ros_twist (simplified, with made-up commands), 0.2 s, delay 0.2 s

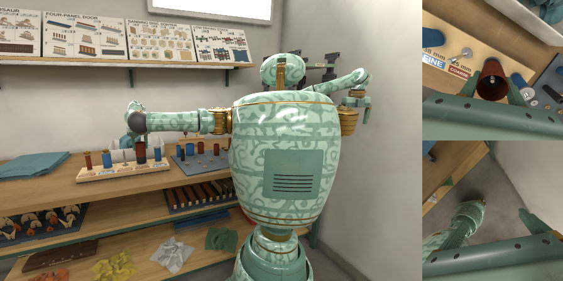R 319 -418 267, 0 0 -100, 0 -100 0, 110. L 298 678 125, 1 0 -100, 64 -77 0, 53. Base. Camera -737 209 445, 96 7 -26, 7 -100 -1

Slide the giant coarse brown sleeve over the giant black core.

right_twist: {linear: {x: 0.000, y: 0.000, z: 0.000}, angular: {x: 0.00, y: 0.00, z: 0.00}}
right_gripper: {position: 0.110}
left_twist: {linear: {x: -0.001, y: 0.000, z: -0.069}, angular: {x: 0.00, y: 0.00, z: 0.00}}
left_gripper: {position: 0.050}
cmd_vel: {linear: {x: 0.000, y: 0.000}, angular: {z: 0.00}}
